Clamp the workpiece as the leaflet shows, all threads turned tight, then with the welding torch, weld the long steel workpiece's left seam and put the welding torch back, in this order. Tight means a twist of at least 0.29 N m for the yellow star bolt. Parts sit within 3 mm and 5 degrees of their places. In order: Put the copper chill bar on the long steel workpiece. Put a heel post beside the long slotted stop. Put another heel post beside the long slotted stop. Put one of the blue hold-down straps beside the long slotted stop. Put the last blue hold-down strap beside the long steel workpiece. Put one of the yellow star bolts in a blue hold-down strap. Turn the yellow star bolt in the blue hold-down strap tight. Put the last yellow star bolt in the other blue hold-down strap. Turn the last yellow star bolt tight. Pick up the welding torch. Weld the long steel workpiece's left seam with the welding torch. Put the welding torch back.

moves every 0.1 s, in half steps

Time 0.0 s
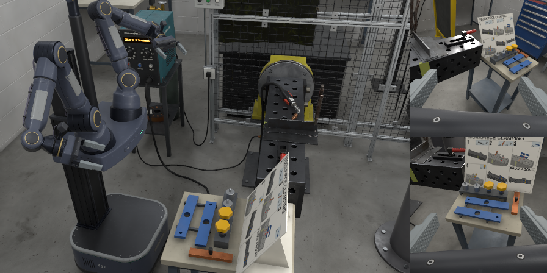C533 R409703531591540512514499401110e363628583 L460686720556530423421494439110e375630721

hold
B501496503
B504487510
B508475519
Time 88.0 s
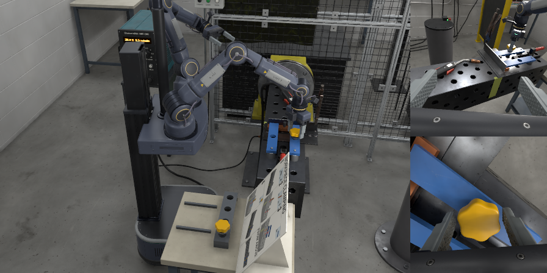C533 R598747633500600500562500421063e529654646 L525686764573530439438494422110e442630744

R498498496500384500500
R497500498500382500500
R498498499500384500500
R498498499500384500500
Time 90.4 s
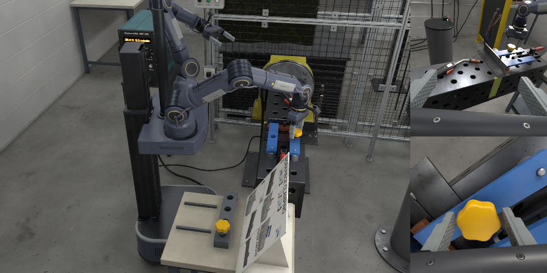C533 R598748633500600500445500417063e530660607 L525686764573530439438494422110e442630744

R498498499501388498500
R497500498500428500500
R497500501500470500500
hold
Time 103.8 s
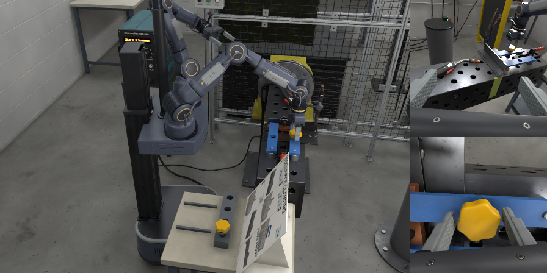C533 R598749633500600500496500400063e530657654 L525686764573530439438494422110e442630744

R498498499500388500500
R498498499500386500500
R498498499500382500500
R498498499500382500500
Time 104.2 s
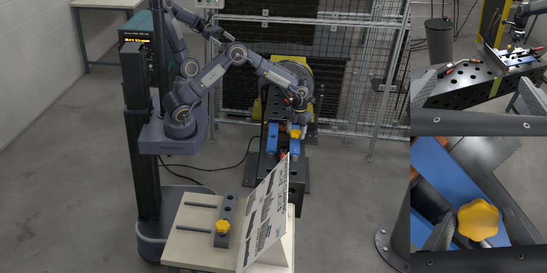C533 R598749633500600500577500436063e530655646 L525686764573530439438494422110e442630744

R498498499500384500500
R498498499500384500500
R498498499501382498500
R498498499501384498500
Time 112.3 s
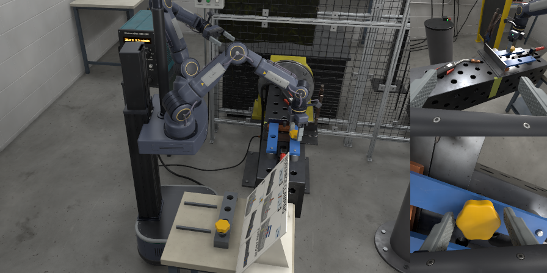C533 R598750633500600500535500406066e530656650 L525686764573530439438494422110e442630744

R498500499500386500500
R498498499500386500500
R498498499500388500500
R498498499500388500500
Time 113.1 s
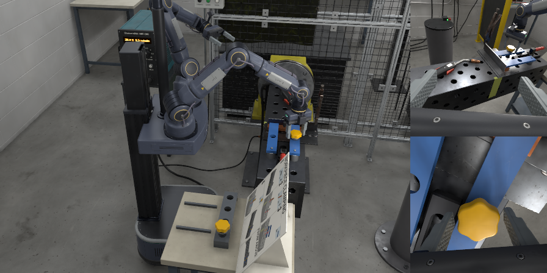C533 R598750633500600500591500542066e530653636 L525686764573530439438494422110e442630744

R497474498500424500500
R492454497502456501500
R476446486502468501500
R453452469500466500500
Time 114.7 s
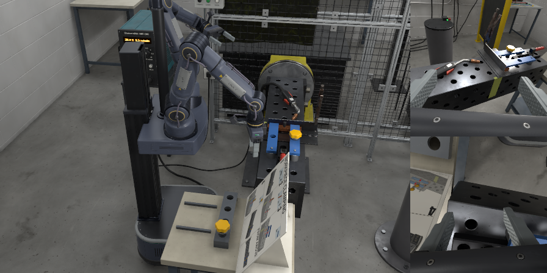C533 R546741593501600501491500600066e487632604 L525686764573530439438494422110e442630745

R438512409499460502500
R443514405499460502500
R448516404498460499500
R452516402498460499500
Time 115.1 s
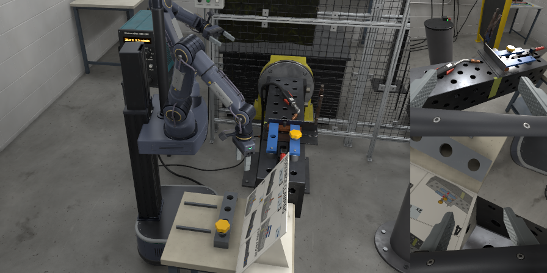C533 R532745571500600501460500592066e483633600 L525686764573530439438494422110e442630745

R456516399499462502500
R459518394499462502500
R462520394498460499500
R461520393498460499500
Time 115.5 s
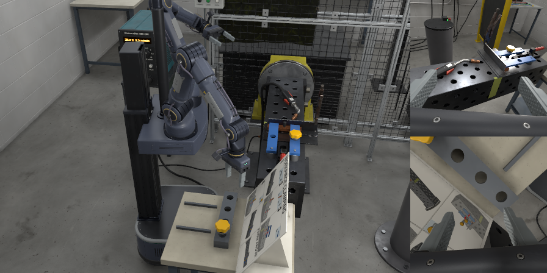C533 R525748552500600501439499580066e486637593 L525686764573530439438494422110e442630745

R461518393498460499500
R462518398500462500500
R463518399498462499500
R466516406498464499500
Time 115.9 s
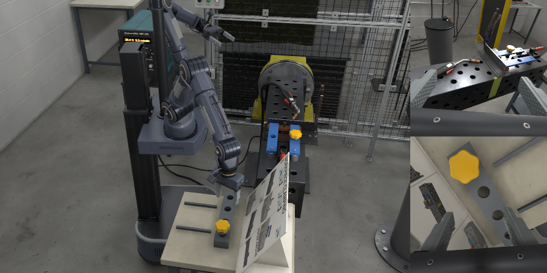C533 R516753527500600501418500557066e488645582 L525686763573530439438494422110e442630745

R473512425497472501500
R481508449497480501500
R490504475
R496500492
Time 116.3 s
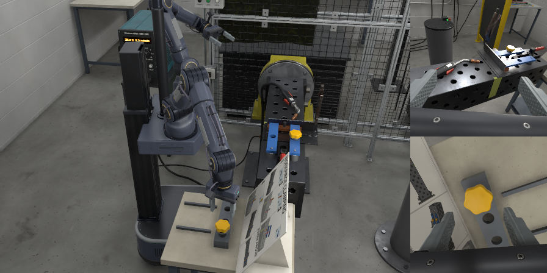C533 R512755515500600500410500543066e488651575 L525686763573530439438494422110e442630745

R499498502500500500500
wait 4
R501500503
hold
R501498503
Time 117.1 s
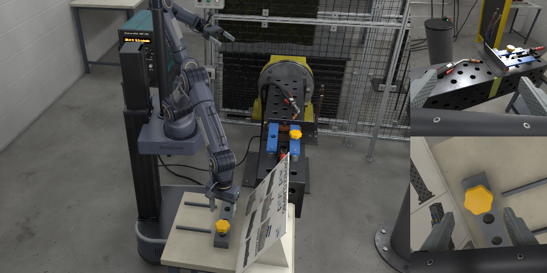C533 R512755516500600500410500543066e488651575 L525686763573530439438494422110e442630744

hold
hold
hold
R499520502
R499544502
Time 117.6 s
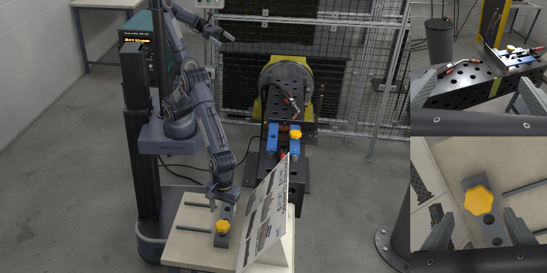C533 R512758516500600500410500543066e488652575 L525686764573530439438494422110e442630744

R501568503e520532480
R501574503
R501564503
R500544500
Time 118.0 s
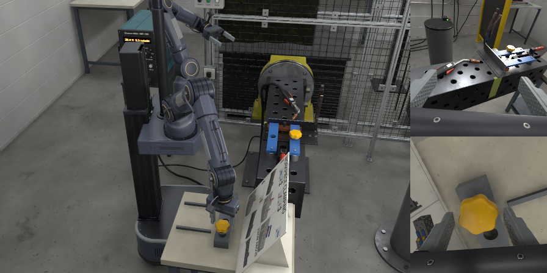C533 R512772516500600500410500543066e492659570 L525686763573530439438494422110e442630744

R500520500
hold
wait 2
R499498502500500500460
R499498502500500500460
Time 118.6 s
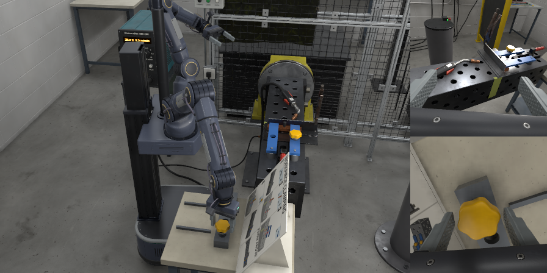C533 R512773516500600500410500543066e493660569 L525686763573530439438494422110e442630744

R499498502500500500460
hold
R499498502500500500460
R499498502500500500490
R499498502500500500490
R499498502500500500490
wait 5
R499478502
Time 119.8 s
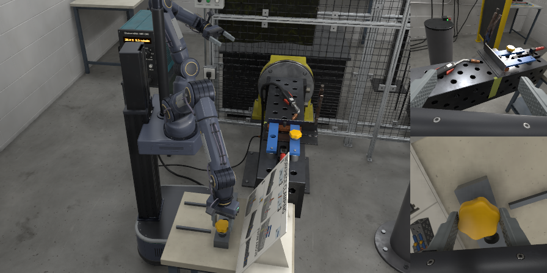C533 R512773516500600500410500543053e493660569 L525686763573530439438494422110e442630744

R499456502
R500440500498498499500
R499436502500494500500
R499434504500482500500
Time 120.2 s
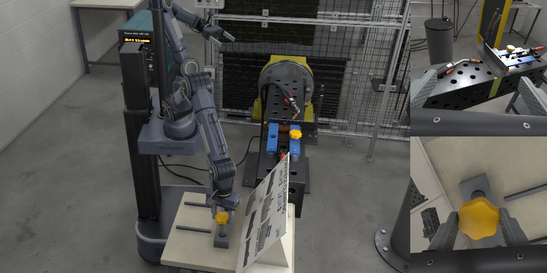C533 R512762516500600500409500540053e490655572 L525686763573530439438494422110e442630744

R504430508500470500500
R512434522500464500500
R517440535500462500500
R524450551500462500500
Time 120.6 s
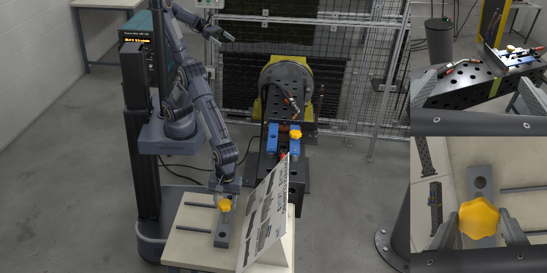C533 R514751520500600500402500519053e486648578 L525686763573530439438494422110e442630744

R529458562500462500500
R531462566500464500500
R531460566500464500500
R531458566500462500500
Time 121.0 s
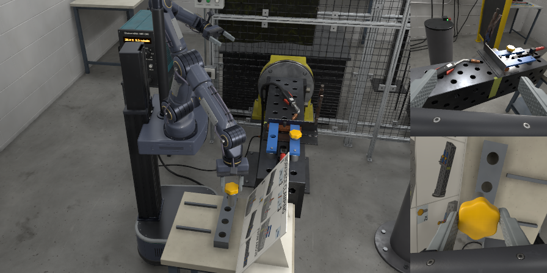C533 R521741534500600500401500489053e483640586 L525686763573530439438494422110e442630744

R531460566500462500500
R531462566501462498500
R531464566501464498500
R533466567500464500500
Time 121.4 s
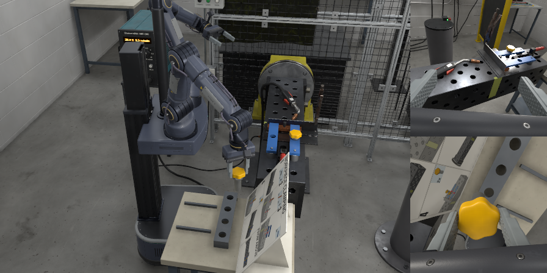C533 R527735546500600500406500465053e479635593 L525686763573530439438494422110e442630744

R534470568500462500500
R533474567500462500500
R533478570502462501500
R535480571500462500500
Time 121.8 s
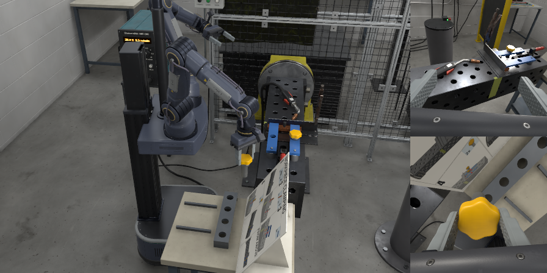C533 R535730562500600500421500438053e476633596 L525686764573530439438494422110e442630744

R533484570500462500500
R532488571500462500500
R534492572500464500500
R535496571501464498500
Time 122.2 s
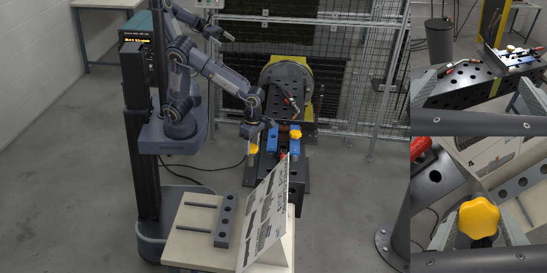C533 R542728577500600499441499419053e476632598 L525686764573530439438494422110e442630744

R536498572503462499500
R535498574500462500500
R534498572500464500500
R534496572500462500500
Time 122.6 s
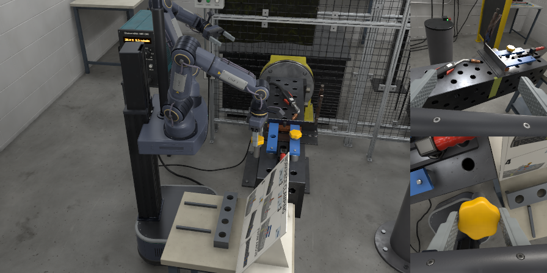C533 R550728592500600500465500406053e480633598 L525686764573530439438494422110e442630744

R535496574500462500500
R535498574501462498500
R535498574501462498500
R535496571500462500500
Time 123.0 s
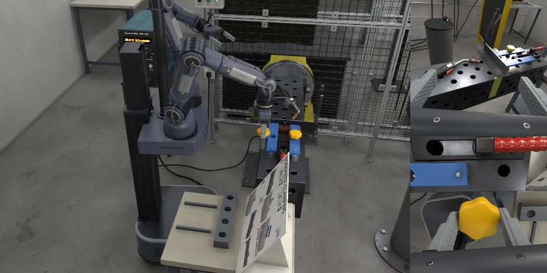C533 R558728607500600500492500400053e487634598 L525686764573530439438494422110e442630744

R534496572500464500500
R534498572500464500500
R535498574501462498500
R535498574501462498500e550524497
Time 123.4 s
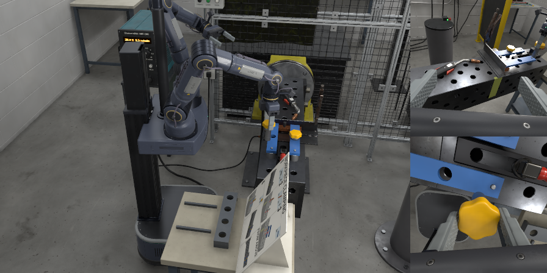C533 R564728621500600500516500401053e496637599 L525686764573530439438494422110e442630744

R535498571500462500500e556536484
R533498570500464500500e562544479
R529502562501468498500e558546481
R519516544501478498500e545538489
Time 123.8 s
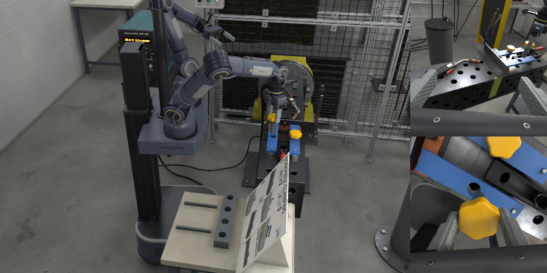C533 R572729636501600500543500410053e508645596 L526686764573530439438494422110e442630744

R511526524502488501500e533526498
R503518509502494501500
hold
R496498499
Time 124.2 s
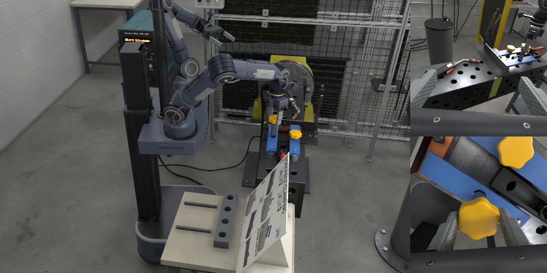C533 R573732638500600500546500411053e513649595 L525686764573530439438494422110e442630744

hold
R498498499
R497508498498500499500
R495518497
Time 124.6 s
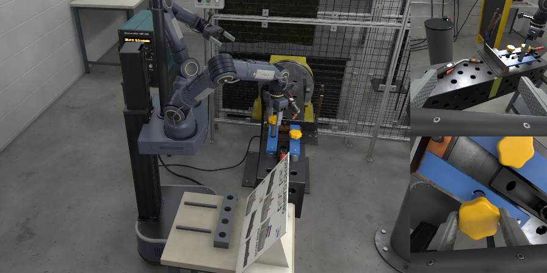C533 R573733638500600500546500411053e513649595 L526686764573530439438494422110e442630744

R496530499
R498536499
R498542499
R498542499
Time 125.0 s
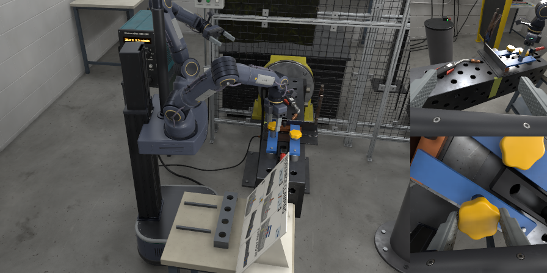C533 R573742638500600500546500411053e515651595 L526686764573530439438494422110e442630744

R497534501
R497522501
R497510501
hold
hold
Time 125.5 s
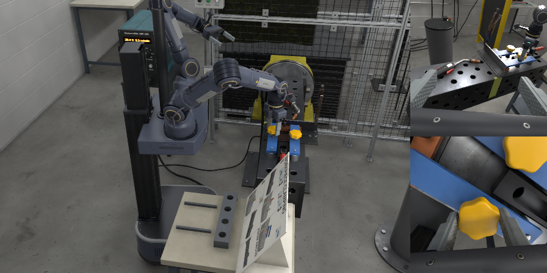C533 R573746638500600500546500411053e517653595 L525686764573530439438494422110e442630744

hold
R497502501500546500500
R497502501500594500500
R498502499500616500500
